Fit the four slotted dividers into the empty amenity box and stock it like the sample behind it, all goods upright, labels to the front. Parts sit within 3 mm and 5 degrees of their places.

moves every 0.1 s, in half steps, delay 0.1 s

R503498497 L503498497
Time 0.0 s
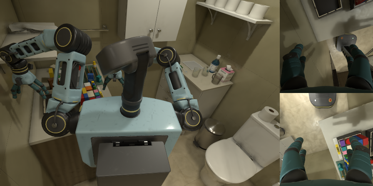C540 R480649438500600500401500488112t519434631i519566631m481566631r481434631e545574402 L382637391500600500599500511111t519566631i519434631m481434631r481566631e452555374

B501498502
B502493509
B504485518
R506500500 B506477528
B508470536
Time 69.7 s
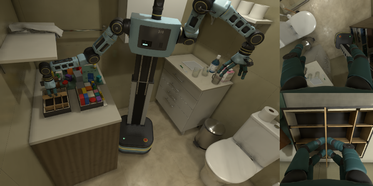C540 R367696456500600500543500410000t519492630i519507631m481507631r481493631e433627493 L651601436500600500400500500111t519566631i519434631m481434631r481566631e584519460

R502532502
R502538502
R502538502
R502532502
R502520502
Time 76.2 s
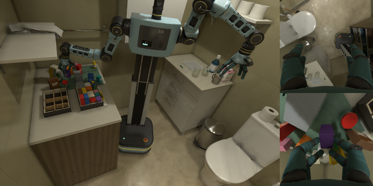C540 R365683520477597509463500407028t519479631i519523631m481514629r481485629e454637519 L651601436500600500400500500111t519566631i519434631m481434631r481566631e584519460

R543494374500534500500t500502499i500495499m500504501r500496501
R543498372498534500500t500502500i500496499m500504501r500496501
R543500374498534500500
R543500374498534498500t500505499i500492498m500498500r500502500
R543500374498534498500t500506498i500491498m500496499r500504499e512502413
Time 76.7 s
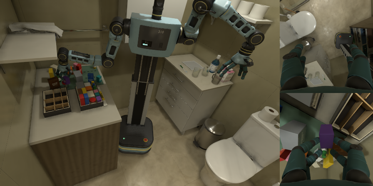C540 R374682493480597515441500420029t519478631i519523631m481518630r481481630e458641505 L651601435500600500400500500111t519566631i519434631m481434631r481566631e584519460

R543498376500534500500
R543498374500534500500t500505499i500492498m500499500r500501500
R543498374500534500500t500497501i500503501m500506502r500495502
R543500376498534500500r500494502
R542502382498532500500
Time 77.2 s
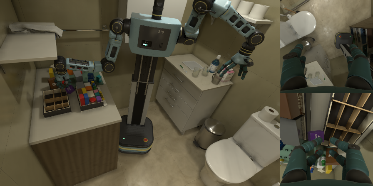C540 R384682466485597520422501438017t519482630i519516630m481516630r481484630e461640487 L651601435500600500400500500111t519566631i519434631m481434631r481566631e584519460

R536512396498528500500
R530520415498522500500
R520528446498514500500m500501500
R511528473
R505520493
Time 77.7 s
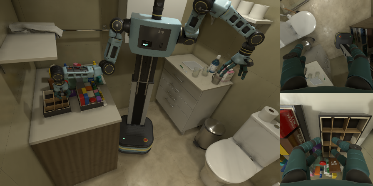C540 R391685444489597522411501454026t519479631i519521631m481521631r481479631e462636473 L651601435500600500400500500111t519566631i519434631m481434631r481566631e584519460

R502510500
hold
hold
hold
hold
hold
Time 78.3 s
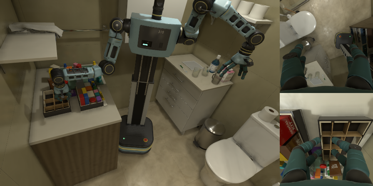C540 R392688443489597521411500455026t519479631i519521631m481521631r481479631e462636473 L651601435500600500400500500111t519566631i519434631m481434631r481566631e584519460

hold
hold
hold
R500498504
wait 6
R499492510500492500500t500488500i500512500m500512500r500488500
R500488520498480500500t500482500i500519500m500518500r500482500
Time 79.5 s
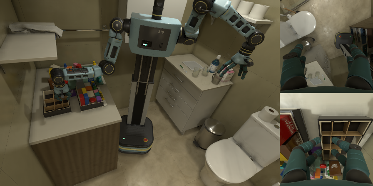C540 R391687443489597521411500454029t519477631i519523631m481523631r481477631e462636473 L651601435500600500400500500111t519566631i519434631m481434631r481566631e584519460

R500490538494458497500i500517500r500483500
R499500556493438493500
R498508568491424491500
R495512574491418489500
R495512574493416489500t500499500
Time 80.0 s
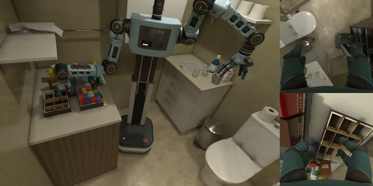C540 R391687454487599511439500420061t519461631i519539631m481539631r481461631e464641487 L651601436500600500400500500111t519566631i519434631m481434631r481566631e584519460

R493514576493414489500
R495514574495414487500
R495514574497414488500
R495514574500416486500
R494514572500418486500e476488568
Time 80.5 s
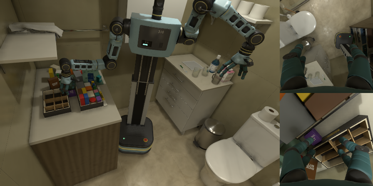C540 R390691470492600501499501400062t519461631i519539631m481539631r481461631e461641505 L651601435500600500400500500111t519566631i519434631m481434631r481566631e584519460

R494516566501426488500
R495518556501436490500
R497520540503454494500
R501522526502470496500
hold
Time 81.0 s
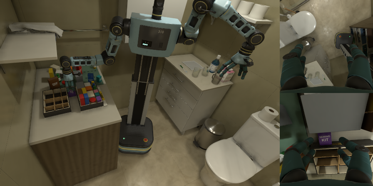C540 R389694480499600500541500409062t519461631i519539631m481539631r481461631e458639514 L651601436500600500400500500111t519566631i519434631m481434631r481566631e584519460

R501508506
hold
hold
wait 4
R502516502t500503500i500496500m500496500r500504500
R502532502498498500500t500506500i500491499m500491499r500509499
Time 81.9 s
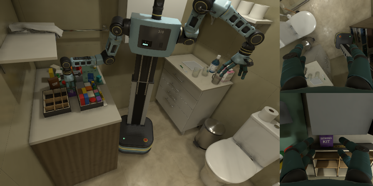C540 R389696481499600500544501410062t519461631i519539631m481539631r481461631e457638516 L651601435500600500400500500111t519566631i519434631m481434631r481566631e584519460

R502548502t500502500i500497500m500497500r500503500
R502550502i500501500m500501500r500499500
R502548502500500500500r500497500
R500540502i500502500
R500524502
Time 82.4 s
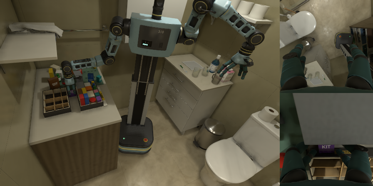C540 R389705481500600500545500411056t519463631i519536631m481536631r481464631e457639515 L651601435500600500400500500111t519566631i519434631m481434631r481566631e584519460

hold
hold
hold
Rt500505500i500495500m500495500r500505500
hold
Rt500505500i500495500r500505500
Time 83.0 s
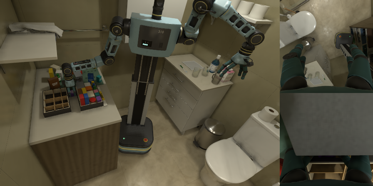C540 R389708481500600500545500411053t519465631i519535631m481535631r481465631e456639514 L651601435500600500400500500111t519566631i519434631m481434631r481566631e584519460

Rt500505500i500495500m500495500r500505500
Rt500505500i500495500m500495500r500505500
Rt500505500i500495500m500495500r500505500
Rt500499500i500501500m500499500r500505500
Rt500503499i500495499m500495499r500504499
Rt500506499i500490498m500489498r500509498
Rt500507499i500488498r500509498
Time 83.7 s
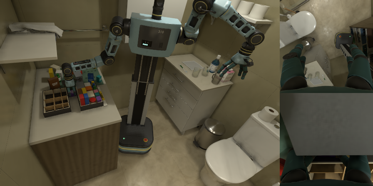C540 R389708481500600500545500411044t519470631i519531631m481531631r481471631e456639514 L651601435500600500400500500111t519566631i519434631m481434631r481566631e584519460

R502496502m500489498r500509498
R502482502i500490498
R502462502
R500436502e503500506
R498416500500500498500e498498504
R493400489503496494500
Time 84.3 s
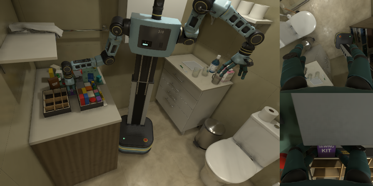C540 R389701481500600500545500411042t519471631i519529631m481529631r481471631e457639515 L651601435500600500400500500111t519566631i519434631m481434631r481566631e584519460

R489396473505488489500
R494418451508470483500
R504452434513452477500
R513482421515440476500
R518496418519436476500
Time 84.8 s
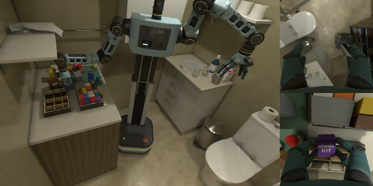C540 R388685472509599507561500421042t519471631i519529631m481529631r481471631e445635510 L651601436500600500400500500111t519566631i519434631m481434631r481566631e584519460

R520500418518434480500
R522500418520434482500
R523500420522436484500
R523500422524436487500
R523502424523438491500
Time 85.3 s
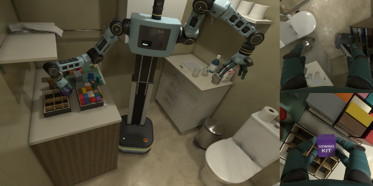C540 R393685454515594530591498459042t519471631i519529631m481529631r481471631e434628494 L651601435500600500400500500111t519566631i519434631m481434631r481566631e584519460

R523502424523438493500
R523502424523438495500
R523500424525438497500
R525500428524438501500
R526500431526436503500
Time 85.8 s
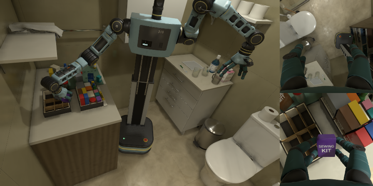C540 R397686438501586551600497505042t519471631i519529631m481529631r481471631e434622473 L651601435500600500400500500111t519566631i519434631m481434631r481566631e584519460

R532502437525434507500
R535502446525434509500
R538502454523434513500
R538504464522434515500
R543504473522432517500
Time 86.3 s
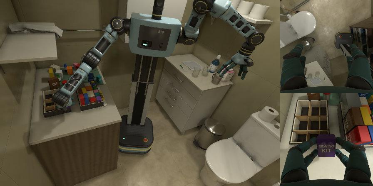C540 R402686426472575560589496546042t519471631i519529631m481529631r481471631e441620462 L651601435500600500400500500111t519566631i519434631m481434631r481566631e584519460

R546506483520432518500
R547506491518434520500e517540540
R547508497516434522500
R546508499514434522500
R546506499511434523500
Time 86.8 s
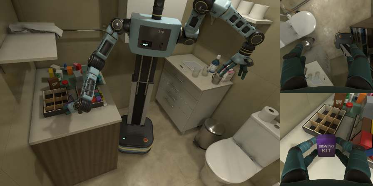C540 R412687421431558543551497586042t519471631i519529631m481529631r481471631e446628470 L651601436500600500400500500111t519566631i519434631m481434631r481566631e584519460

R548506502509434525500
R546508501507434527500
R546508501503434527500
R544508501501434528500
R544508503497434528500
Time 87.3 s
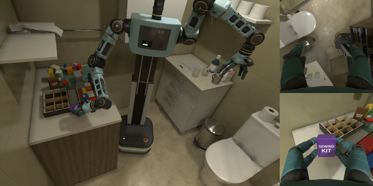C540 R421689420409541504504497600042t519471631i519529631m481529631r481471631e443631480 L651601435500600500400500500111t519566631i519434631m481434631r481566631e584519460

R542512503495434528500
R538526504493442523500
R532542506491452521500
R523558509490466515500
R515564510493478511500
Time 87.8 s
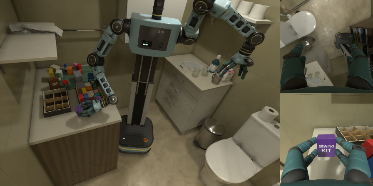C540 R430694419410522463461498592042t519471631i519529631m481529631r481471631e443633485 L651601436500600500400500500111t519566631i519434631m481434631r481566631e584519460

R509558509495490505500
R505544507
R502524504498500500500
R500510504
hold
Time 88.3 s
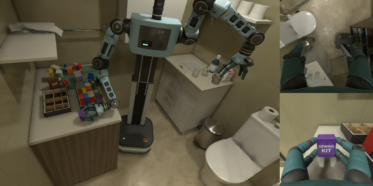C540 R431704420412517456455500589042t519471631i519529631m481529631r481471631e450636484 L651601435500600500400500500111t519566631i519434631m481434631r481566631e584519460

hold
hold
R502506502
R502514502
R502518502
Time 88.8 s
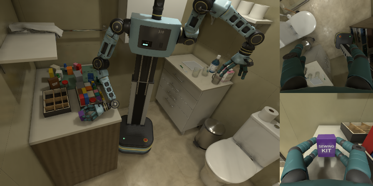C540 R431704420412517456455500589042t519471631i519529631m481529631r481471631e451636484 L651601435500600500400500500111t519566631i519434631m481434631r481566631e584519460

R500518502
hold
hold
R500500502
hold
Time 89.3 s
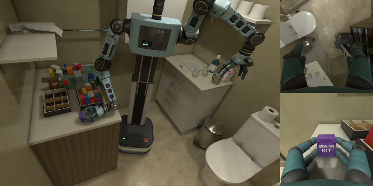C540 R431707420412517456455500589042t519471631i519529631m481529631r481471631e454637483 L651601436500600500400500500111t519566631i519434631m481434631r481566631e584519460

hold
Rt500503499i500495499m500495499r500505499
Rt500499500i500499500m500501500r500501500
Rt500498500i500502500m500502500r500498500
Rt500496500i500504500m500504500r500496500
Rt500492500i500508500m500508500r500491500
Ri500508500
Ri500505500m500505500r500494500
Rr500498500
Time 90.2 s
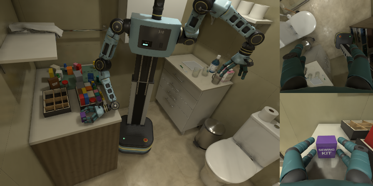C540 R431707420412517456455500589059t519462631i519538631m481538631r481462631e454637483 L651601435500600500400500500111t519566631i519434631m481434631r481566631e584519460

R500490502
R500472502
R500452502500504496500
R500436500503514488500
R498436498508524481500
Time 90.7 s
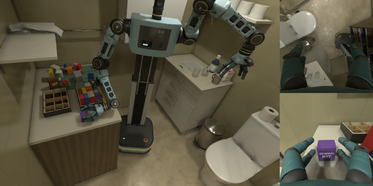C540 R431701420411520458458500591060t519462631i519538631m481538631r481462631e447635485 L651601435500600500400500500111t519566631i519434631m481434631r481566631e584519460

R498450498509534473500
R498468498510540467500
R498480496508542465500
R498484496506542462500
R498484498504542462500
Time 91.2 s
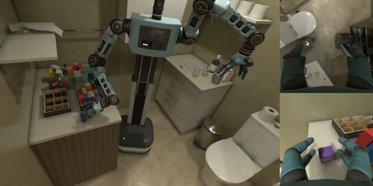C540 R431694420410541483481500598060t519462631i519538631m481538631r481462631e443633484 L651601435500600500400500500111t519566631i519434631m481434631r481566631e584519460

R498484498502542462500
R496484498500544462500
R496484498498544464500
R496484500494544463500
R496484500492542463500
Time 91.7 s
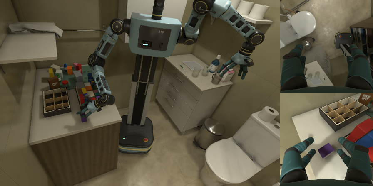C540 R430691420427567512517500599060t519462631i519538631m481538631r481462631e443631481 L651601435500600500400500500111t519566631i519434631m481434631r481566631e584519460

R496484500490542463500
R494484499488542464500
R494486501486542466500
R494486501484542468500e501504508
R496486502482542468500e503506512
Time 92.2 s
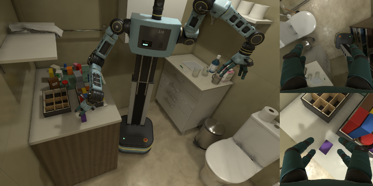C540 R430689420451584524544500590060t519462631i519538631m481538631r481462631e442631481 L651601435500600500400500500111t519566631i519434631m481434631r481566631e584519460

R496486502477542469500
R496486504477542469500
R496486504475542471500
R496486504473542473500
R496488504473542477500
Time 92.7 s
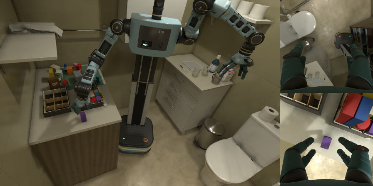C540 R430687420480596520570500571060t519462631i519538631m481538631r481462631e442632485 L651601435500600500400500500111t519566631i519434631m481434631r481566631e584519460

R496490504470542478500
R496504504472538481500
R498526504476532485500
R500540504483522490500
R502542504491512495500
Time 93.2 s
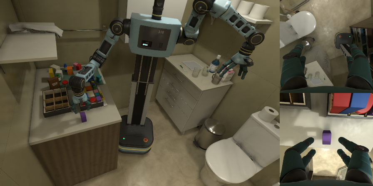C540 R429689420499600502588500547060t519462631i519538631m481538631r481462631e445635494 L651601436500600500400500500111t519566631i519434631m481434631r481566631e584519460

R502530502e514506502
hold
hold
R500500502
hold
hold
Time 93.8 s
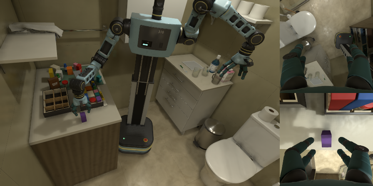C540 R429693420500600500589500545060t519462631i519538631m481538631r481462631e446636494 L651601435500600500400500500111t519566631i519434631m481434631r481566631e584519460

R500510502t500505500i500495500m500495500r500505500
R502522502500498500500
R502534502t500505500i500495500r500505500
R502540502t500505500i500495500m500495500r500505500
R500536502t500503500i500495499m500495499r500505499
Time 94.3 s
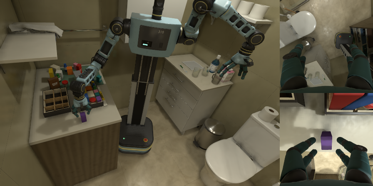C540 R429697420500600500589500546051t519467631i519533631m481534631r481466631e447636494 L651601435500600500400500500111t519566631i519434631m481434631r481566631e584519460

R502528500t500503500i500497500m500497500r500503500
R502514500498498502500t500503499i500495499m500494499r500505499
R502506502t500501500i500499500m500499500r500501500
Ri500501500
R500498502500500500500r500498501
